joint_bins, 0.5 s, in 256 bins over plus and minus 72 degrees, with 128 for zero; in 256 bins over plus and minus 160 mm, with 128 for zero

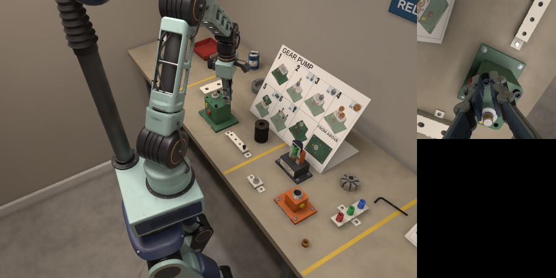R joints -39 24 6 109 -2 47 -93, 359 318 981, -1 1 -100, -67 -75 0, 12. Torso joints 383. Base. Camera -48 -648 1805, 22 67 -71, 93 -37 -6

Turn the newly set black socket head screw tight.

110 128 107 128 139 127 231 0 128 128 128 128
